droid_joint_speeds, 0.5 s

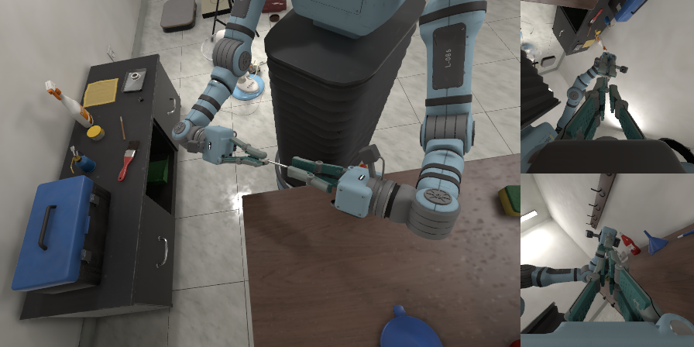R joints 47 -7 34 98 -94 126, 469 71 165, -14 97 22, 69 25 -68, 4. L joints 33 30 82 104 -93 85, 457 168 189, 14 -96 -23, 87 1 49, 6. Torso joints 312. Camera 663 315 661, -29 -38 -88, -62 77 -13

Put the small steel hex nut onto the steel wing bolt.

[0.00, 0.00, 0.00, 0.00, 0.00, 0.00, 1.00, 0.01, 0.00, -0.01, 0.01, -0.01, -1.97, 0.95, 0.000]
